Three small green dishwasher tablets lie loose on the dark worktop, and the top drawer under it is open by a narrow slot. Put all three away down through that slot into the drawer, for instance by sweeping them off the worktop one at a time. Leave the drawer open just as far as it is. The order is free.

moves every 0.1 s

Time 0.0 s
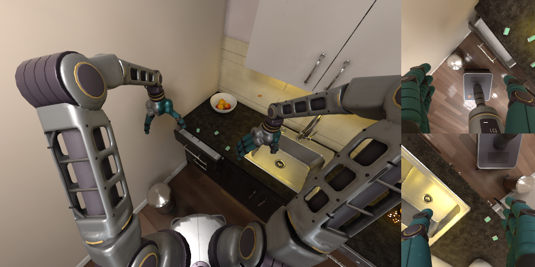C552 R593704374500600500400500492202t500381732i537616735m500616735r463616735e603539295 L444687411500600500600500507201t500620732i537383734m500383734r463383734e436544314

R499498499 L499498499
L502501500500504500500
L507505501500510499500
L514510504500518499500
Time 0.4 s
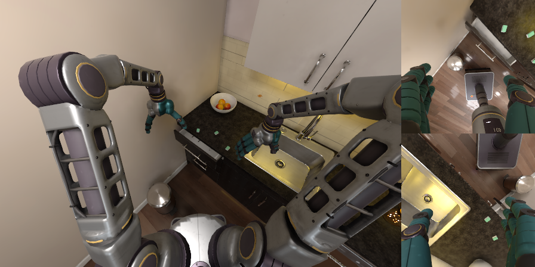C552 R593704374500600500400500492202t500381732i537616735m500616735r463616735e603539295 L446689412500600500600500498201t500620732i537383734m500383734r463383734e436545315

L517514509500525499500
L520517513500530498500
L521520515499533498500
L519520516500534498500
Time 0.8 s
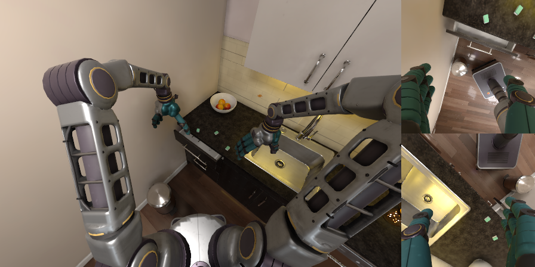C552 R593704374500600500400500492202t500381732i537616735m500616735r463616735e603539295 L455696418501600498589498455201t500620732i537383734m500383734r463383734e436552323

L520520516500533497500
L519519516500533497500
L519519516500533498500
L518520517500533498500
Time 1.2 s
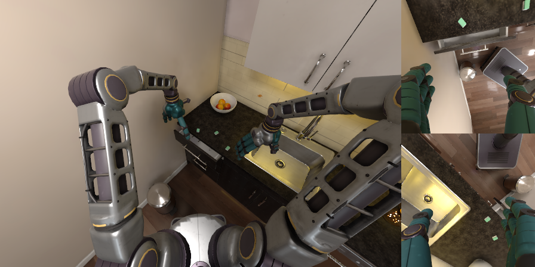C552 R593704374500600500400500492202t500381732i537616735m500616735r463616735e603539295 L463705425502600495557495418201t500620732i537383734m500383734r463383734e436562333

L518520517499532498500
L518520518499532498500
L518521518500533499500
L517523518500533500500
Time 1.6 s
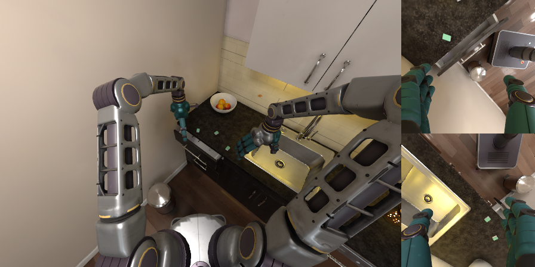C552 R593704374500600500400500492202t500381732i537616735m500616735r463616735e603538295 L470714432501600491512491401201t500620732i537383734m500383734r463383734e438576343

L517524518500533500500
L517527519500533500500
L517531519501533500500
L516536519501532500500
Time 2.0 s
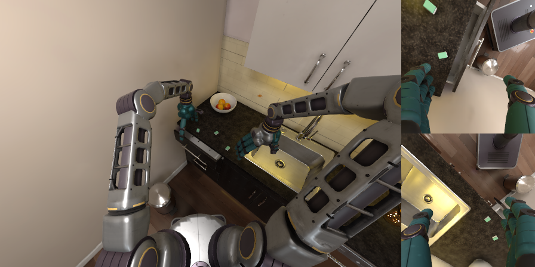C552 R593704374501600500400501492202t500381732i537616735m500616735r463616735e603538294 L477726441497599489464488407201t500620732i537383734m500383734r463383734e445593351

L516540517502530500500e517548517
L512537514502524500500
L507530510503517500500
L502517507503509500500
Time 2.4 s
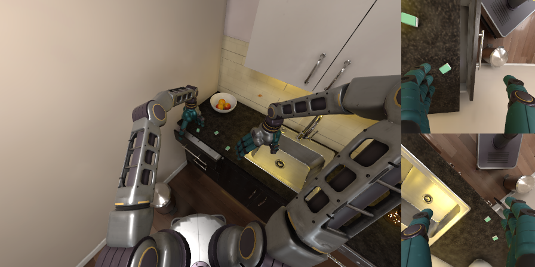C552 R593704374500600500400500492202t500381732i537616735m500616735r463616735e603538294 L481740446494599490437488424201t500620732i537383734m500383734r463383734e451610357

L500506502503503500500
hold
hold
L499498499
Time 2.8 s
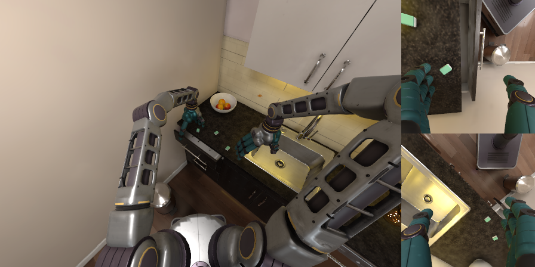C552 R593704374500600500400500493202t500381732i537616735m500616735r463616735e603538294 L482741447493599492436489424201t500620732i537383734m500383734r463383734e451611357

hold
hold
L498497498
L498496498
hold
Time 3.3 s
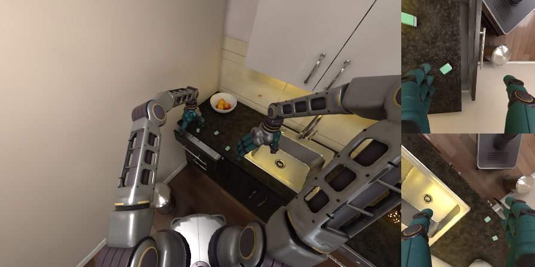C552 R593704374500600500400500492202t500381732i537616735m500616735r463616735e603538294 L481741447493599492436489424201t500620732i537383734m500383734r463383734e451610357

hold
hold
L498507497500501500500
L496515494
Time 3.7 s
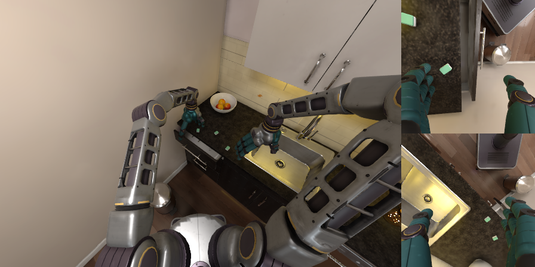C552 R593704374500600500400500492202t500381732i537616735m500616735r463616735e603538295 L481742447493599492435489424201t500620732i537383734m500383734r463383734e451610357

L491517487
L486511482
L481503477
L480499476
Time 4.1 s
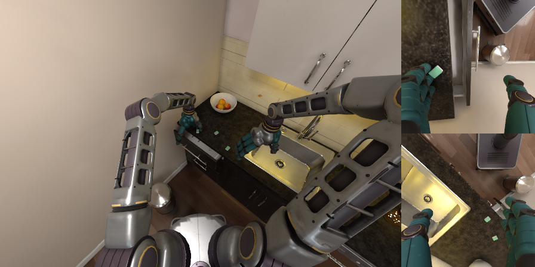C552 R593704374500600500400500492202t500381732i537616735m500616735r463616735e603538294 L476747439493599492435489424201t500620732i537383734m500383734r463383734e446607356

L482497479
L486497484
L489498488
L491498489
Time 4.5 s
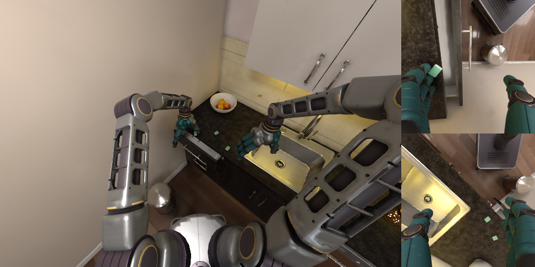C552 R593704374500600500400500492202t500381732i537616735m500616735r463616735e603539295 L471747433493600493435490424201t500620732i537383734m500383734r463383734e440600353

L491499488499500500500
L491497489
L493498492
hold
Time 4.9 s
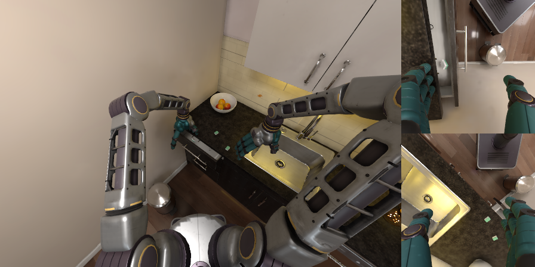C552 R593704374500600500400500492202t500381732i537616735m500616735r463616735e603539295 L468747430493599493435490424201t500620732i537383734m500383734r463383734e437597352

hold
hold
hold
L499498499
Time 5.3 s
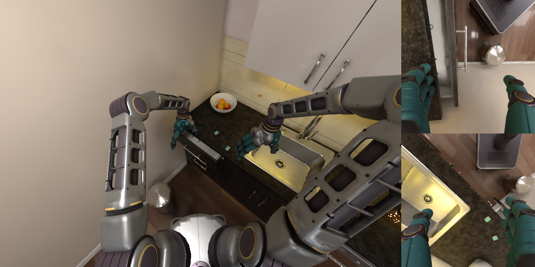C552 R593704374500600500400500492202t500381732i537616735m500616735r463616735e603539295 L468747430493599492435489424201t500620732i537383734m500383734r463383734e437597352

hold
hold
hold
L506490500
L514482501
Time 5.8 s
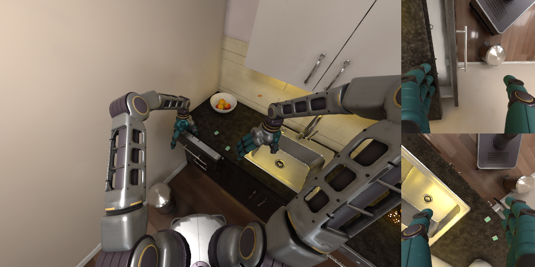C552 R593704374500600500400500492202t500381732i537616735m500616735r463616735e603538294 L468746430493599492436489424201t500620732i537383735m500383735r463383735e438597352

L529477504
L541480506
L553488508
L557496509
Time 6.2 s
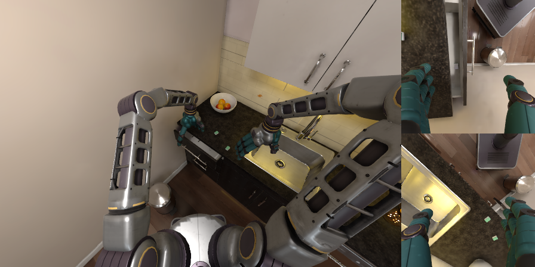C552 R593704374500600500400500492202t500381732i537616735m500616735r463616735e603538295 L484739434494599492436490424201t500620732i537383735m500383735r463383735e447596353

L558502508
L558502509e542530508
L556501509
L553501508
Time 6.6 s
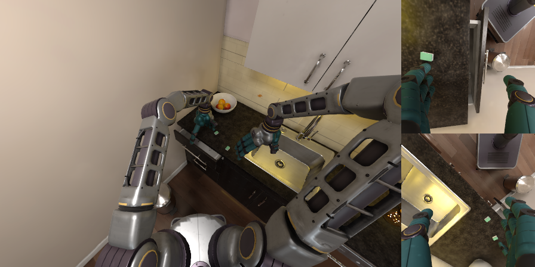C552 R593704374500600500400500492202t500381732i537616735m500616735r463616735e603538294 L507740438493599491436488424201t500620732i537383735m500383735r463383735e464607356

L543501506
L531501504
L515499502
R498498499
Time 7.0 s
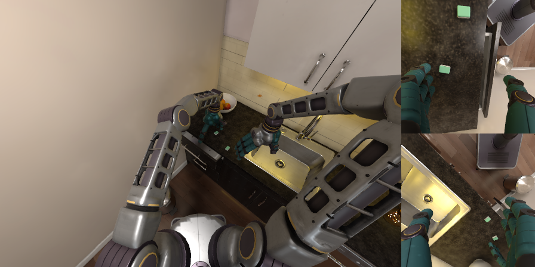C552 R592704374500600500400500492202t500381732i537616735m500616735r463616735e602538294 L521741440492599491435488424201t500620732i537383735m500383735r463383735e475615356

hold
hold
hold
L498507498500499500500
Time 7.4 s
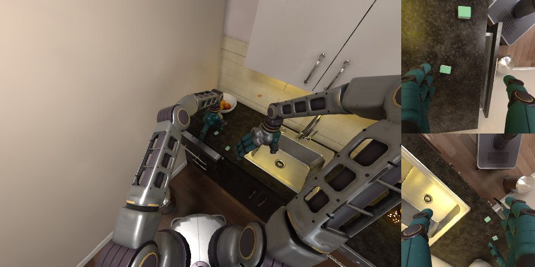C552 R592704374500600500400500493202t500381732i537616735m500616735r463616735e603539295 L521741440493599492435489425201t500620732i537383735m500383735r463383735e475614356

L496515496
R499498499 L489517489
L483510482501500499500
L479502476
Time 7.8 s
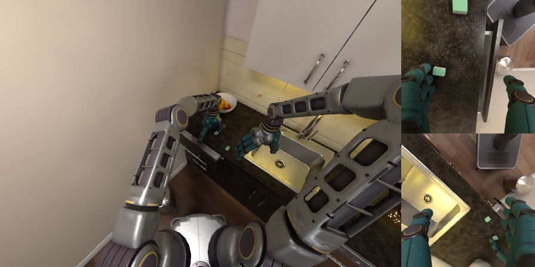C552 R592704374500600500400500492202t500381732i537616735m500616735r463616735e602538294 L517747437493599492436489424201t500619732i537383735m500383735r463383735e471613356

L478497472
L478496473
L478497474
L478498474
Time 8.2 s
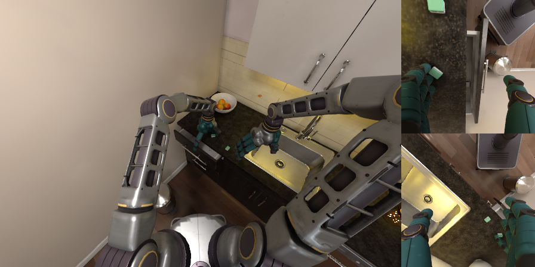C552 R593704374500600500400500492202t500381732i537616735m500616735r463616735e603539295 L509747427494600494436491424201t500619732i537383735m500383735r463383735e462599354

L477498474e480488497
L477498474
L478497476
L483498480
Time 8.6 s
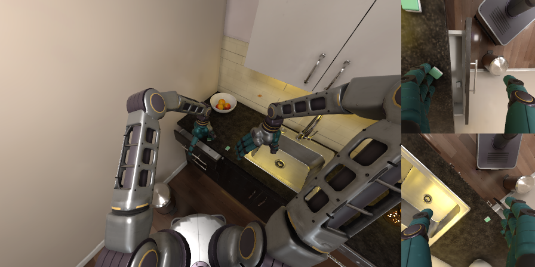C552 R593704374500600500400500492202t500381732i537616735m500616735r463616735e603539295 L501747416494600494436491424201t500619732i537383735m500383735r463383735e454591351

L487498484
L489498488
L489498488
L489498489
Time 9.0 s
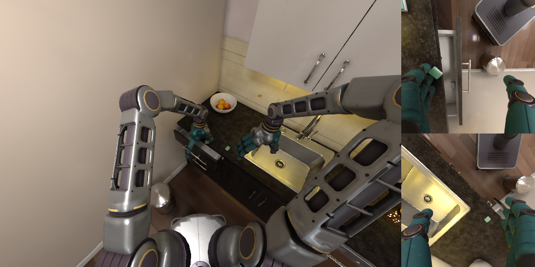C552 R593704374500600500400500492202t500381732i537616735m500616735r463616735e603539295 L496747411494600493436491424201t500619732i537383735m500383735r463383735e450587349

L491498489
L494498492
hold
hold
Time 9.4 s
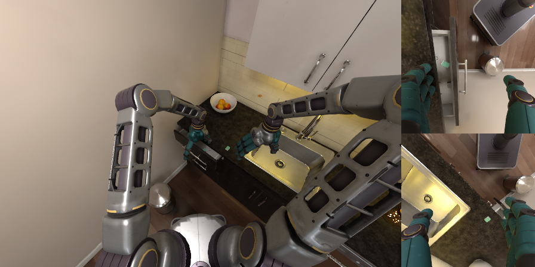C552 R593704374500600500400500492202t500381732i537616735m500616735r463616735e603539295 L494747408494600493436490424201t500619732i537383735m500383735r463383735e449585349

hold
hold
hold
hold
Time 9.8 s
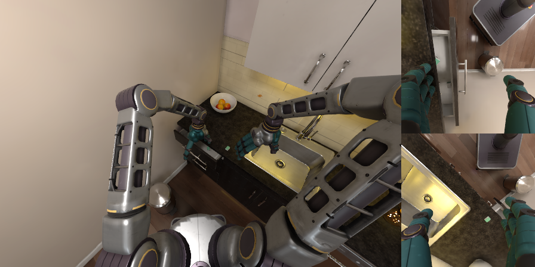C552 R593704374500600500400500492202t500381732i537616735m500616735r463616735e603539295 L494747408494599492436490424201t500619732i537383735m500383735r463383735e449586349

hold
L504491500500503500500
L510483500500507500500
L521478503500513500500
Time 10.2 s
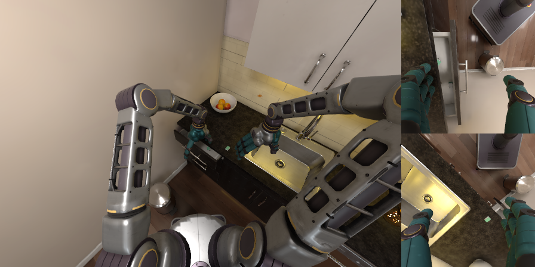C552 R593704374500600500400500492202t500381732i537616735m500616735r463616735e603539295 L496744408494599492433490427201t500619732i537383735m500383735r463383735e450584348

L530480504500519500500
L538488507500523500500
L539496508500525501500
L541501508501525501500
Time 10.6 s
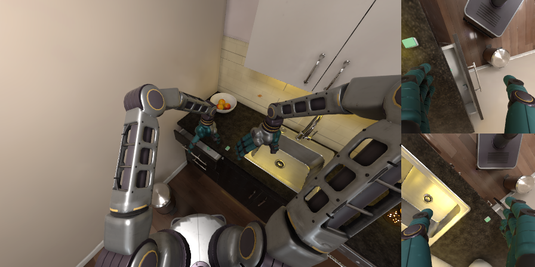C552 R593704374500600500400500492202t500381732i537616735m500616735r463616735e603539295 L510739412491599494414489451201t500620732i537383735m500383735r463383735e457587349

L540501509501525500500
L541500508501525499500
L539500508501524500500e524523506
L539501507502523499500
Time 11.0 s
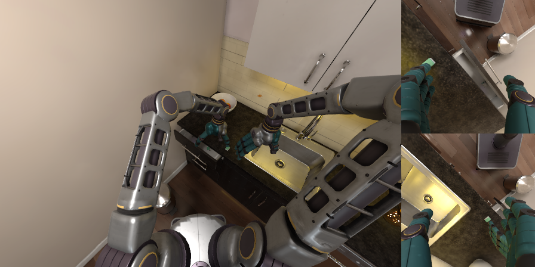C552 R592704374500600500400500492202t500381732i537616735m500616735r463616735e603539295 L526740416489599496402488484201t500619732i537383735m500383735r463383735e467595352

L536501508502522499500
L528500506502518499500
L521499504502512499500
L510498501502506499500
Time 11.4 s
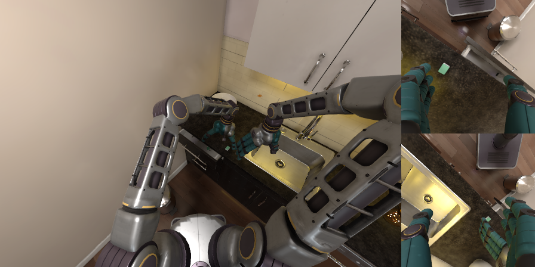C552 R592704374500600500400500492202t500381732i537616735m500616735r463616735e602538295 L538741419488599500401489511201t500619732i537383735m500383735r463383735e475601353

L502498500
hold
hold
L497507499
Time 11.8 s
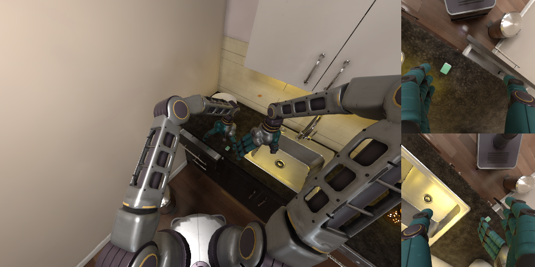C552 R592704374500600500400500492202t500381732i537616735m500616735r463616735e602539295 L539741419489599501401489512201t500619732i537383735m500383735r463383735e475600353

L493515499501500499500
L484517500
L475509502
L469502503
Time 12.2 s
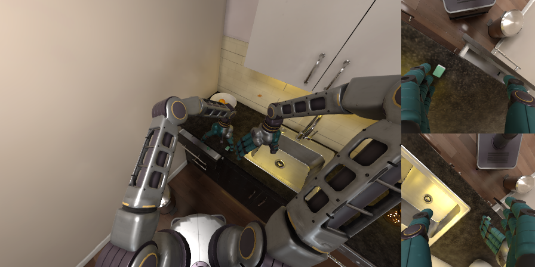C552 R592704374500600500400500492202t500381732i537616735m500616735r463616735e602539295 L534747420489599502401489512201t500619732i537383735m500383735r463383735e472602353

L466499504500500499500
L465499503
L466498503
L467498504
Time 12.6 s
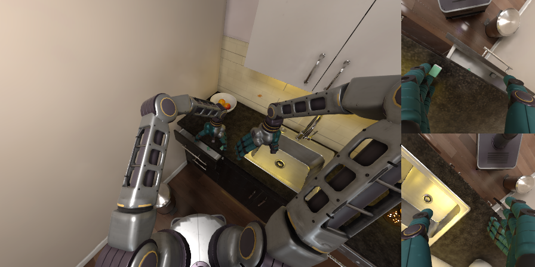C552 R592704374500600500400500492202t500381732i537616735m500616735r463616735e603539295 L521747421490600502401490512201t500619732i537383735m500383735r463383735e463599354

L467498504
L466498504e476502501
L468498503
L473498502500500500500
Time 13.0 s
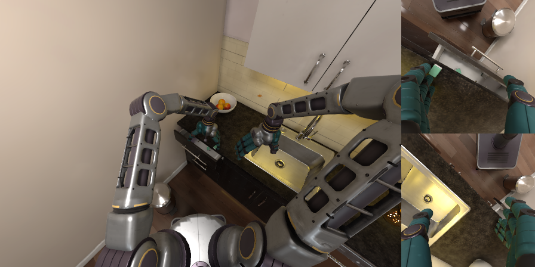C552 R592704374500600500400500492202t500381732i537616735m500616735r463616735e603539295 L508747423490600502401490512201t500619732i537383735m500383735r463383735e453597353

L479498502
L484498501
L485499500
L485499501
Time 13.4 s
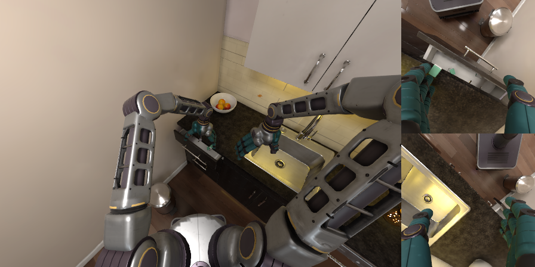C552 R593704374500600500400500492202t500381732i537616735m500616735r463616735e603539295 L501747424491600502401490512201t500619732i537383735m500383735r463383735e448596353

L486498501
L491498500
hold
L499498499
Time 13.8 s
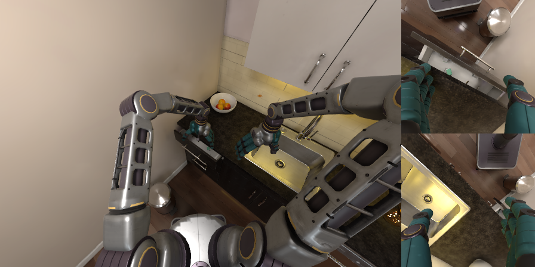C552 R593704374500600500400500492202t500381732i537616735m500616735r463616735e603539295 L497747424491600502401490512201t500619732i537383735m500383735r463383735e446596353

hold
hold
hold
hold
L498489497
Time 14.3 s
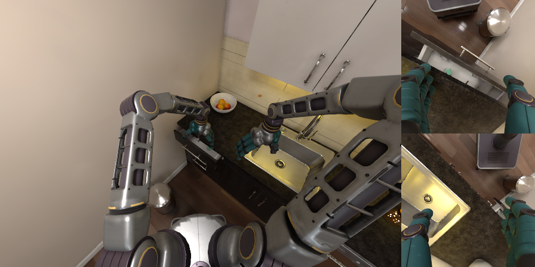C552 R593704374500600500400500492202t500381732i537616735m500616735r463616735e603539295 L497747425490600502401490512201t500619732i537383735m500383735r463383735e446596353

L496478495499500500500
L494462493
L491454490
L490448490500500500500
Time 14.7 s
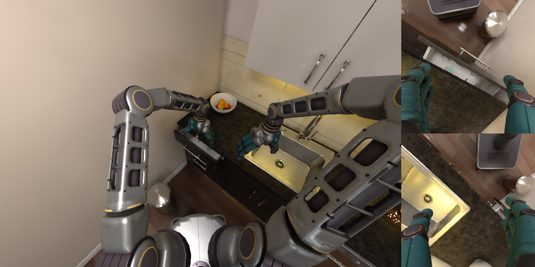C552 R593704374500600500400500492202t500381732i537616735m500616735r463616735e603539295 L495735422490600502401490512201t500619732i537383735m500383735r463383735e443587348

L490450489
L493458491
L495470494
L497485496
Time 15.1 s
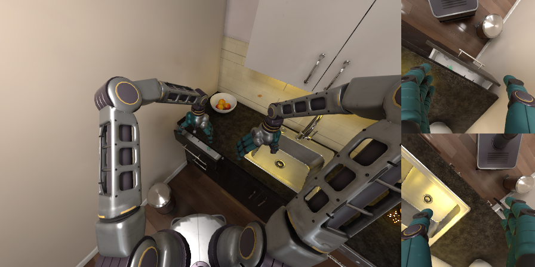C552 R593704374500600500400500492202t500381732i537616735m500616735r463616735e603539295 L493718419491600503401491512201t500620732i537383735m500383735r463383735e439575342

L498494499
L498499499
hold
hold
